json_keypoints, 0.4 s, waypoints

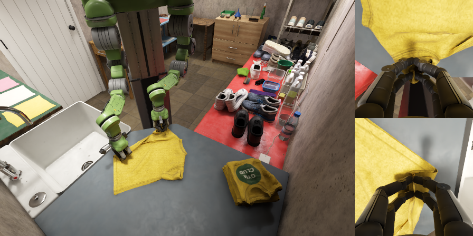R 450 -293 881, 0 0 -100, -86 -50 0, 0, tips 19 -9 144, 18 6 143, -18 8 144, -18 -8 144. L 359 -54 895, 1 0 -100, -21 -98 0, 0, tips 18 4 147, 18 -5 148, -18 -7 146, -18 8 146. Base. Camera 1034 -189 1621, -68 24 -69, 37 93 -5
{"right": {"points": [450.5, -292.9, 1001.0, 458.9, -288.4, 880.9, 441.6, -298.4, 881.0], "thumb": [18.6, -8.5, 144.3], "index": [18.4, 6.0, 143.0], "middle": [-18.4, 7.5, 144.0], "ring": [-18.4, -7.5, 144.0]}, "left": {"points": [358.0, -53.6, 1015.4, 356.6, -63.7, 895.4, 360.8, -44.2, 895.4], "thumb": [18.4, 4.3, 146.7], "index": [18.4, -4.8, 147.5], "middle": [-18.4, -7.4, 145.9], "ring": [-18.4, 8.0, 145.9]}, "base": [0.0, 0.0, 0.000]}

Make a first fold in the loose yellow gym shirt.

{"right": {"points": [442.6, -296.7, 1012.0, 451.1, -292.4, 891.9, 433.4, -301.8, 892.0], "thumb": [18.6, 13.3, 132.1], "index": [18.4, -23.1, 124.8], "middle": [-18.4, -24.5, 123.6], "ring": [-18.4, 24.4, 123.8]}, "left": {"thumb": [18.4, -23.6, 128.3], "index": [18.4, 35.0, 117.8], "middle": [-18.4, 29.3, 121.1], "ring": [-18.4, -28.8, 121.0]}, "base": [-0.1, 0.0, 0.000]}
